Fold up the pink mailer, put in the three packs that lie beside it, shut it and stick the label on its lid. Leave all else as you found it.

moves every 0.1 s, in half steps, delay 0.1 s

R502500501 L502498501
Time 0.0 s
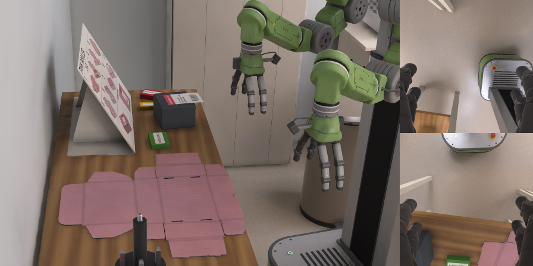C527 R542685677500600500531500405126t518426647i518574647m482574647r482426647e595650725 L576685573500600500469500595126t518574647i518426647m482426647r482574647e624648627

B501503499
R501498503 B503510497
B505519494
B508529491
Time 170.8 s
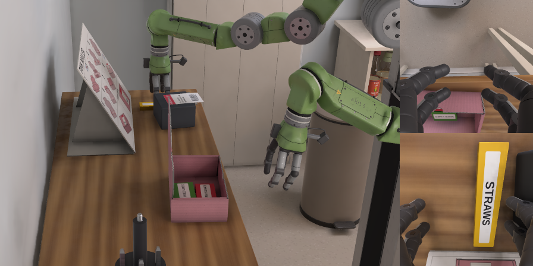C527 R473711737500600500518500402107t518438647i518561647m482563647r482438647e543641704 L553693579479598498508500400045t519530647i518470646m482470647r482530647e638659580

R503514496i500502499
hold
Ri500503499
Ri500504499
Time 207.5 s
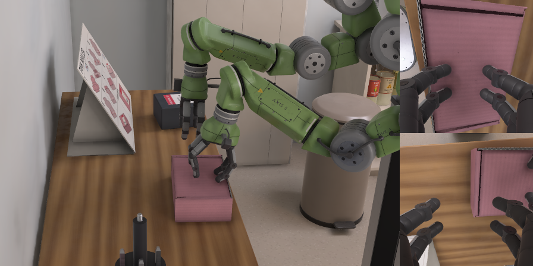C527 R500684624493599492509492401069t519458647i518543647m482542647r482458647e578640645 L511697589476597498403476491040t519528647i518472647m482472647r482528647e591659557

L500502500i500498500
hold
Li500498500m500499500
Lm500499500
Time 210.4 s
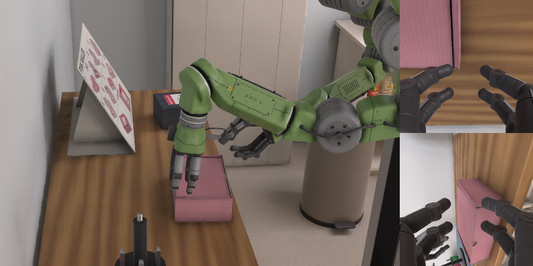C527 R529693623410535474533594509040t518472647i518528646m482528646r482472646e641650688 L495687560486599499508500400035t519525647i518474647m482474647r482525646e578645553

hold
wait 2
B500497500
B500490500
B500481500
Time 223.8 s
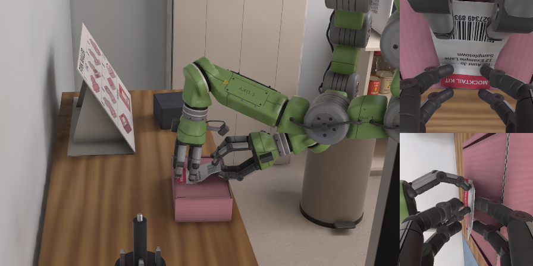C527 R518693592406534496534594502016t518486647i518518647m482515647r482485647e606669666 L496697591486599499507500400034t518525647i518475647m482474647r482525646e576646563

R532500502i500500499 Li500497501
R538500503i500499499
R532500504500502500500i500497498
R518498501i500495497 Lt500503501i500497501
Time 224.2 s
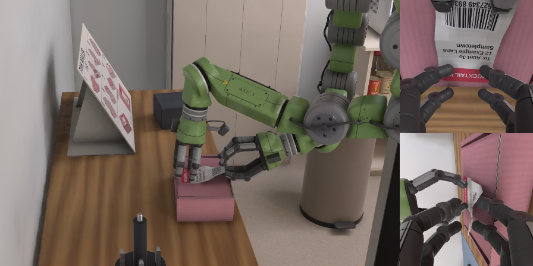C527 R523693592406534495534594502019t518486647i518521649m482515647r482485647e605669669 L496697591486599499507500400033t519524647i518475646m482474647r482525646e576646563

Ri500495498
R500498498i500497500 Li500496501
hold
hold
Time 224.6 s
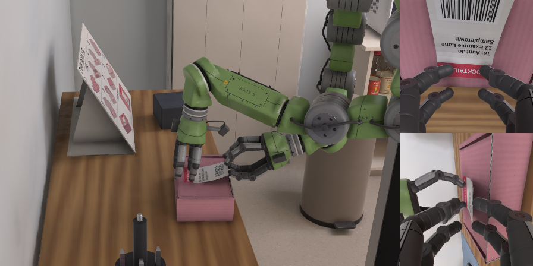C527 R526693593406534496534594501014t518486647i518516646m482515647r482485647e605669669 L496697591486599499507500400033t518524647i518475646m482474647r482525646e576646563

Lt500504500
Lt500504501i500496502
hold
hold
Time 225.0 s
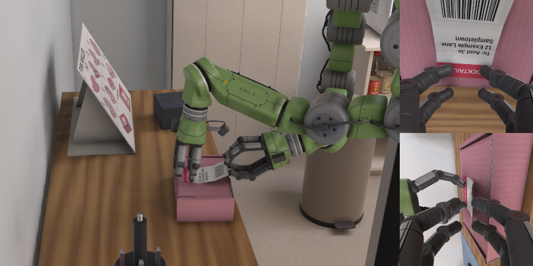C527 R525693593406534496534594501013t518486647i518515647m482515647r482485647e605669669 L496697591486599499507500400034t518525646i518475646m482474647r482525646e576646563

R496504499501500494500
R492506500500500488500
R488506500501500486500 Li500495502
R486506497501502486500 Lt500504501
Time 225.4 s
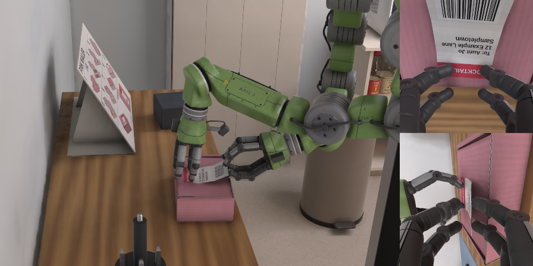C527 R525693593408538496538592501013t518486647i518515647m482515647r482485647e605668668 L496697591486599499507500400033t518525646i518475646m482474647r482525646e576646563

hold
R496500499
Li500494502
hold
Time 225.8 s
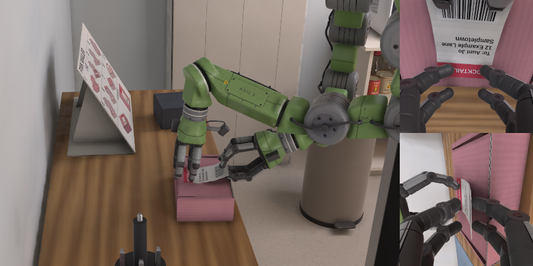C527 R523694593410544497544590501013t518486647i518515647m482515647r482485647e606668666 L496697591486599499507500400034t518525646i518475646m482474647r482525646e576646563

Rt500503500i500497500m500496500r500503500
Rt500505500i500494500m500494500r500505500
Rt500505500m500494500r500505500 Lt500505501
Rt500505500i500494500m500494500r500505500
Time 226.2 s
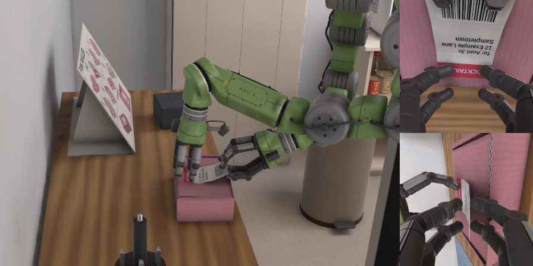C527 R523694593410544497544590501007t518489647i518511647m482511647r482488647e606668666 L496697591486599499507500400034t518525646i518475646m482474647r482525646e576646563

Rt500505500i500494500m500494500r500505500
Rt500505500i500495500r500505500 Li500493502
Rt500502499i500496498m500495498r500504498 L503512496
Rt500503498i500494497m500494497r500505497 L503500494
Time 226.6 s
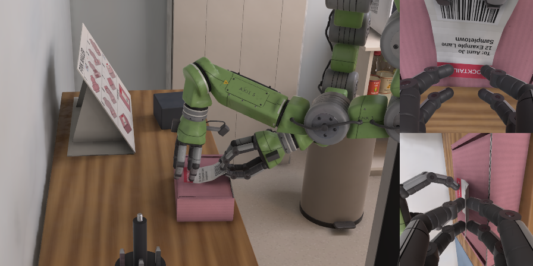C527 R523694593410544497544590501000t518493647i518507648m482507648r482492647e606668666 L496697591486599499507500400034t518526646i518475646m482474647r482525646e576646563

L502488488
Ri500495497 L504482468t500499500
Ri500496498m500496498 L504480444t500497500i500501500
R504498499 L508490422t500496499i500505499
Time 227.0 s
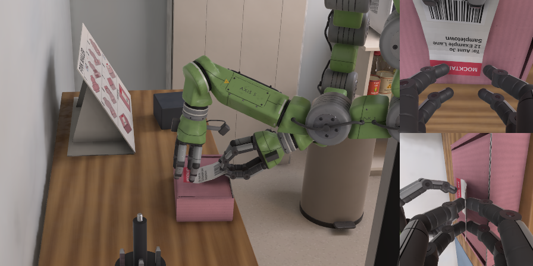C527 R522694593410544497544590501000t518493646i518506646m482506647r482493646e606668667 L497695586486599499507500400044t518529647i518469648m482474647r482525646e577645562

L508500412
L506512426
L503516452i500502499
L502518476
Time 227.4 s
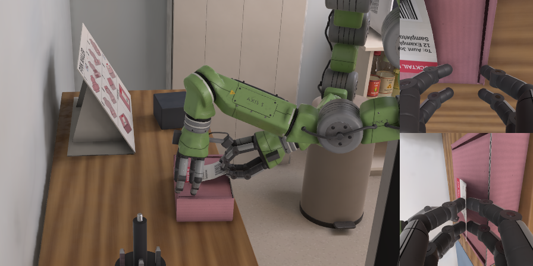C527 R523694593410544497544590501000t518493646i518506646m482506647r482493646e606668667 L498696570486599500507501400036t518525646i518474647m482474647r482525646e581647556

L502514490
L502508498
hold
L502508498
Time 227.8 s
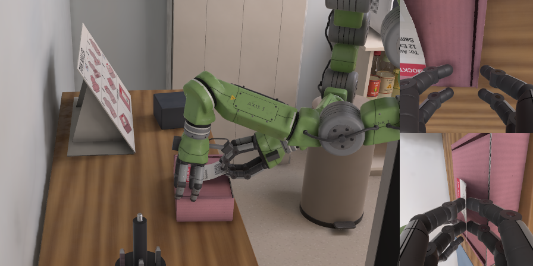C527 R523694593410544497544590501000t518493646i518506646m482506647r482493646e606668667 L498697568486599499507501400035t518525646i518475646m482474647r482525646e581648555

hold
hold
R496492499500498500500
R492484500 Li500501501
R488478500500496502500
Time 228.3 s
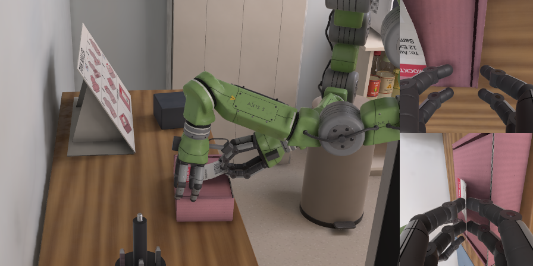C527 R522693593410544496544590502000t518493646i518506646m482506647r482493646e606668667 L498697568486599500507501400035t518525646i518474646m482474647r482525646e581648555

R486474499499496504500 Li500501502
R484470499501496506500
R484468499500498508500
R486470499500498508500
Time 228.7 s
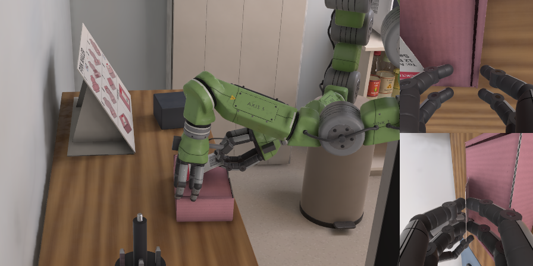C527 R519687593409541494541591503000t518493646i518506646m482506647r482493646e607668666 L498697568486599500507501400035t518525646i518475647m482474647r482525646e581648555

R490474498499498506500 Li500500501
R494484499499500504500
hold
hold
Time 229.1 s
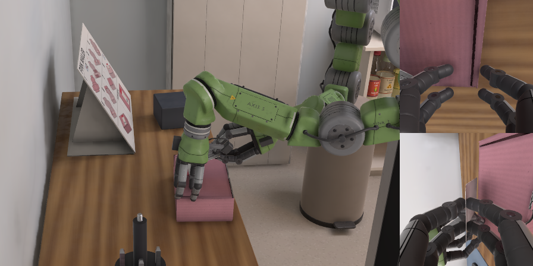C527 R517683592408537493537593502000t518493646i518506646m482506647r482493646e607668666 L498697568486599500507501400034t518525646i518475647m482474647r482525646e581648555

hold
R493504497 L502494498498502498500
R485510495500502500500 L502478498
R487514495 L500460502498502498500
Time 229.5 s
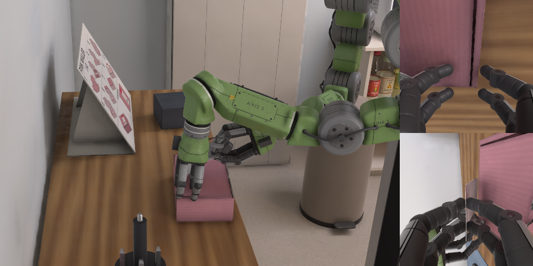C527 R516684592407537494537593502000t518493646i518506646m482506647r482493646e607668665 L498696568487599500506501400035t518525646i518475647m482474647r482525646e581648555

R496518497 L502452509499502496500i500500499
R508522500 L502462531500500492500
R516526501 L503478558500500490500
R516524503 L502496578500500492500
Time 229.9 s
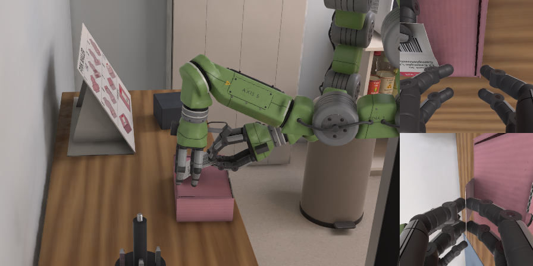C527 R515688591407537494537593502000t518493646i518506646m482506647r482493646e607669664 L498688572492600499506500400034t518525646i518475647m482474647r482525646e578642556

R512520502 L500506586501500494500e476492532
R508514500 L502520574501500494500
R506508499 L506528554501500496500
L507532528
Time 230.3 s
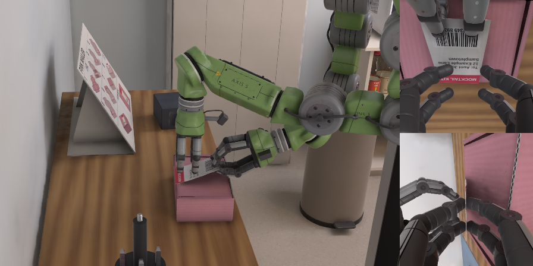C527 R517692592407537494537593502000t518493646i518506646m482506647r482493646e607670666 L498691589497600499506499400035t518525646i518475647m482474647r482525646e572640563

L504532509502500498500
R502500498 L504528503
L502522500
L502518498
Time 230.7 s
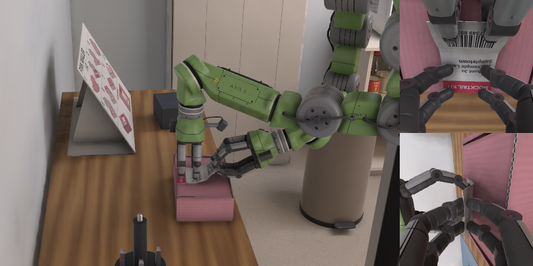C527 R517693592407538494537593502000t518493646i518507647m482507647r482492646e607669666 L499697591498600500506500400035t519526646i518475646m482474647r482525646e572642564

Rm500494497r500503499 L502518498
Lt500500501
L505516497i500499501
L505516497500500502500t500499500i500502500m500504499r500496499
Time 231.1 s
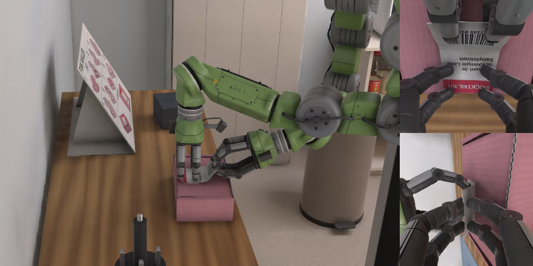C527 R517693592408538494538593502000t518493647i518508647m482507647r482492647e607669666 L498697592498600500506500400034t519525646i518476646m482474647r482525646e571642564

Lt500498500i500504500m500506499r500495499
hold
hold
R502494500t500502499i500497499m500497499r500502499 Lt500497500i500504500
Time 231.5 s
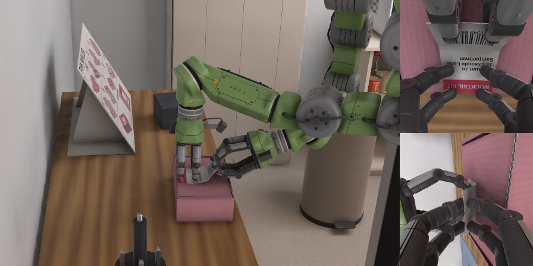C527 R517693592408538494538593502000t518493647i518508647m482507647r482492647e607670666 L498697591498600500506500400033t519525646i518476646m482479646r482521645e571642564

R504492501t500501500i500499500m500499500r500501500 Lt500498500i500502500m500499500r500501500
R504492499t500499500i500501500m500501500r500499500 Lm500498500
R504494499t500498500i500500499m500501499r500498500 Lt499499501i500500501r500502501
Rt500497500i500499498m500502499r500497500 Lm500498501r500502501
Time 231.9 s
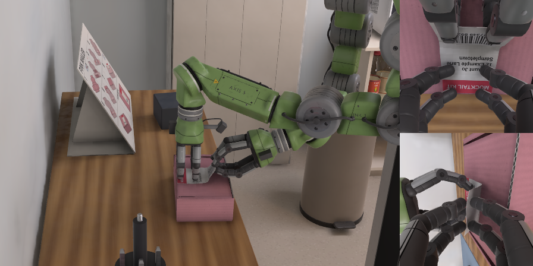C527 R517692592407537494537593502005t518493647i518514649m482509648r482491647e607669666 L498698591498600500506500400032t519525646i518477645m482479646r482521645e571643564

R506496501t500496500i500498497m500502499r500496500 Lm500498501
Rt500493500i500500497m500507500r500494500 Lr500502500
Ri500503499m500505500 Lm500498501
Li500499501
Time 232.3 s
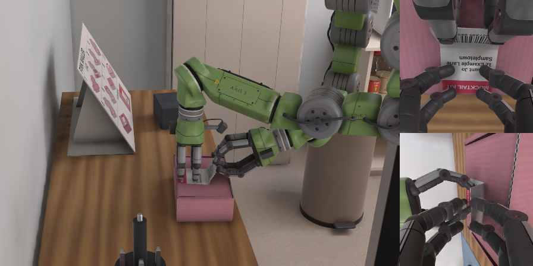C527 R518691592407537494537593502011t518487647i518514647m482513647r482487647e607669666 L498698591497600500506500400031t518524646i518477646m482478646r482522646e572643564

Lt500501500m500497501
hold
R504500501 L504512499500500498500i500499500
R508498500
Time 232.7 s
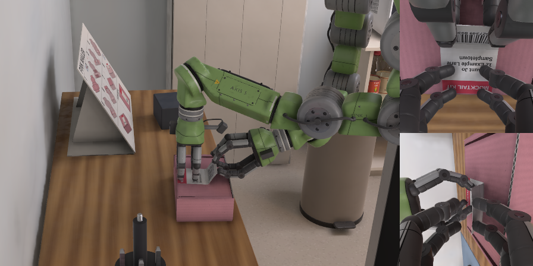C527 R518691592407537494537593502015t518484647i518516647m482516647r482485647e607669666 L498698591497600500506500400031t518524646i518477646m482478646r482524646e572643564

R514498501 L504512499499500496500r500501501
R522496502 L502512498499500494500
R530496504 L502514498501500492500
R533496506 L502514498501500492500i500498501m500496501r500502501
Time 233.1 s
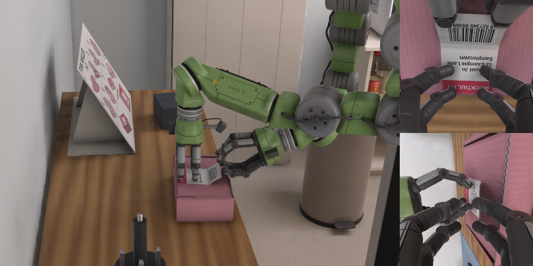C527 R522690592407537494537593502015t518484647i518516647m482516647r482485647e606669668 L498698591499600500506500400033t518525646i518476646m482479645r482524646e571642565

R534494516 Lm500495501
R527494519 Lm500494502
Lr500503502
R502500502 Lm500493502
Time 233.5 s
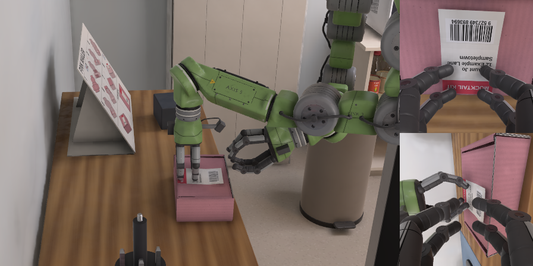C527 R528689595407537494537593502015t518484647i518516647m482516647r482485647e606667673 L498698591501600500506500400034t518525646i518475647m482478645r482524645e570641565

Lm500492502
L500500500500500500500m500491503r500504503
Lm500491503
Lm500493502
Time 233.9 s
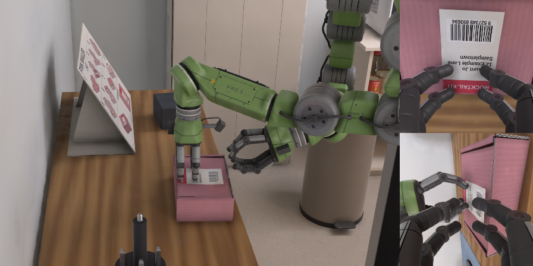C527 R528690595407537494537593502015t518484647i518516647m482516647r482485647e606667673 L498697592500600500506500400034t518525646i518475647m482474647r482525647e570641565

hold
hold
R506498499 L505514495501500496500m500497501
R513498508 L506522491501500494500
R518494536 L508524491501500496500m500499501
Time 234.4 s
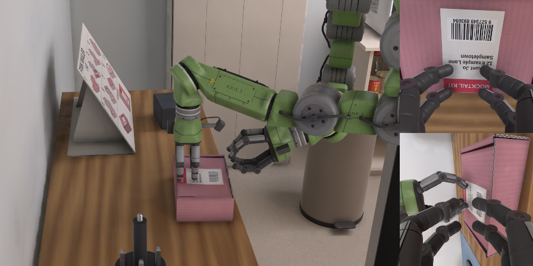C527 R528689595407537494537593502015t518484647i518516647m482516647r482485647e605667673 L498697592500600500506500400034t518525646i518475647m482472647r482525647e570641565

R518488565 L507522493500500500500r500503501
R512484586 L509516496498502502500m500501500r500504501
R504484596 L509508496498500502500m500502500
R499486593 L507498495498500500500m500503500r500505501
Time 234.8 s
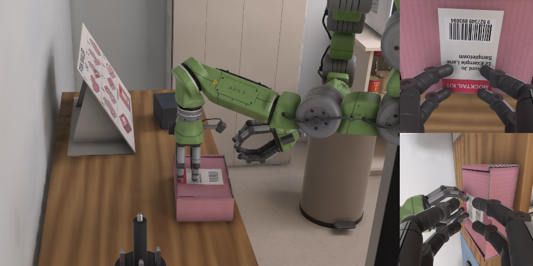C527 R532687608408538494538593502015t518484647i518516647m482516647r482485647e608661686 L498698591498600501506501400034t518525646i518475647m482470647r482524647e571642564

R498488585 L507484495498500500500m500504500
R500490565 L511472496500500502500
R502494545 L513468498499500504500r500499500
R502496523 L511482498r500497499
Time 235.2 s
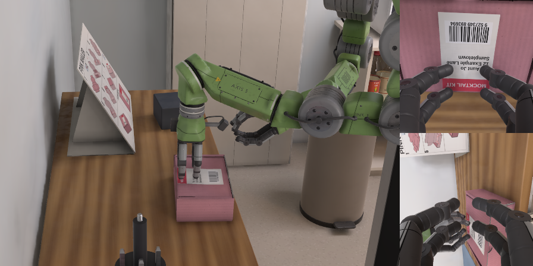C527 R531685626408538494538593502015t518484647i518516647m482516647r482484647e623651698 L499695591497600500506500400034t518525646i518475647m482474647r482529647e573642564

Re520526500 L504494499
Re506528501
Re504530501
Re506528501
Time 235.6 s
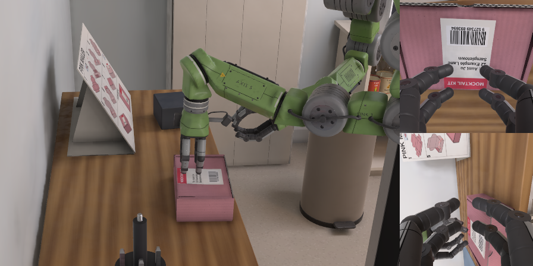C527 R532684629407537494537593502015t518484647i518516647m482516647r482484647e628650698 L500692591496600500506500400034t518525646i518475647m482474647r482526647e574641563

Re506528501
hold
R505498497 L503498496
Re499528506
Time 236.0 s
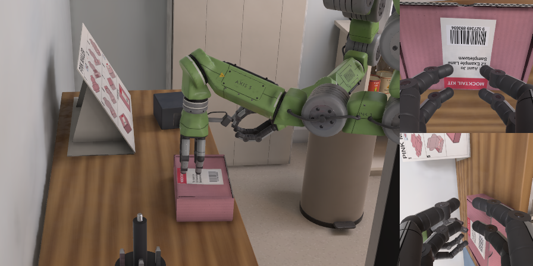C527 R531684629407537494537593502015t518484647i518516647m482516647r482484647e628650698 L500693591496600500506500400034t518525646i518475647m482474647r482526647e574641564

Re503528505
Re506528501
Re506528503
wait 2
L522500500502500502500
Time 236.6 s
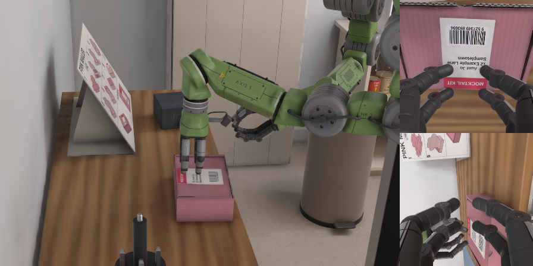C527 R532684629407537494537593502015t518484647i518516647m482516647r482484647e627650699 L500692591496600500506500400034t518525646i518475647m482474647r482526647e574641563

L544504502501500504500
L553510502499500506500
L549516501499500504500
L533522500500500502500
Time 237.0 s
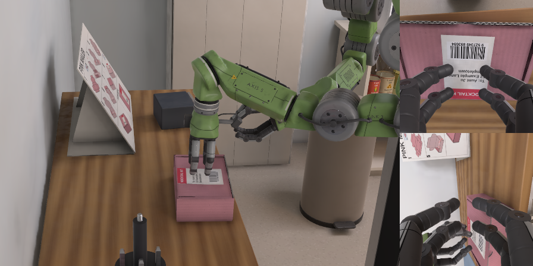C527 R532684629407537494537593502015t518484647i518516647m482516647r482484647e627650699 L507694591493600500506500400034t518525646i518475647m482474647r482526647e582643562

L514524501
L502524498
L498516498
L501512496
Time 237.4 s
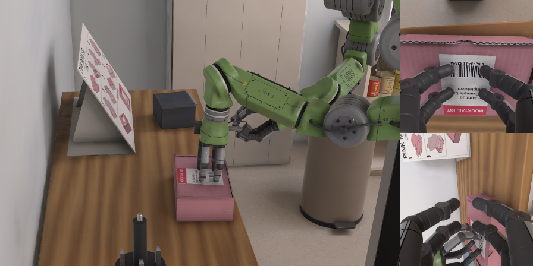C527 R532684629407537494537593502015t518484647i518516647m482516647r482484647e627650699 L511698592492600500506500400034t518525646i518475646m482474647r482526647e586646560

L501514496500500498500
L501514496501500496500
L501514496499500494500t500501501
hold
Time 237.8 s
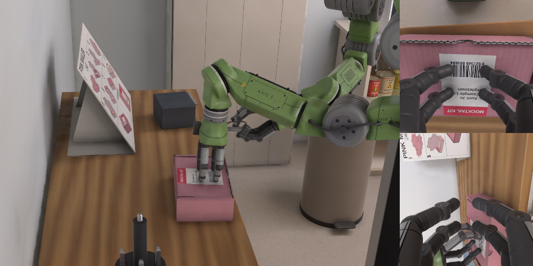C527 R532684629407537494537593502015t518484647i518516647m482516647r482484647e627650699 L511698591493600500506501400034t518525646i518475646m482474647r482526647e585646560

Li500499501
L503514496
Li500498501
Lt500502501
L503508496m500501500
L500500498
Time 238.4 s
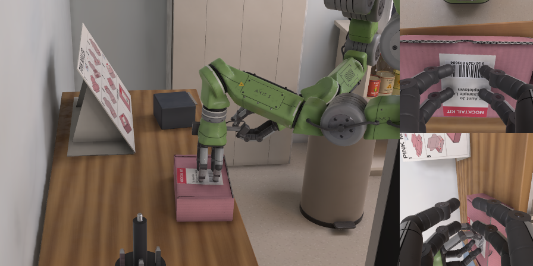C527 R532684629407537494537593502015t518484647i518516647m482516647r482484647e627650699 L511698591495600500506500400034t518525646i518475646m482474647r482526646e584645561

L496490497m500501499
L488482498
L470484496t500500499i500501500
L456492496t500499499m500499500
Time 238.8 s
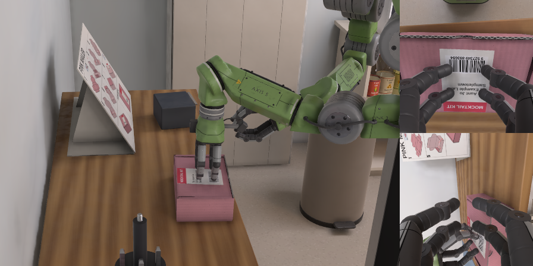C527 R532684629407537494537593502015t518484647i518516647m482516647r482484647e627650699 L509696591495600500506500400037t518526647i518474647m482475646r482526646e583644561

L462506497
L474516497
L490520498
L500516498
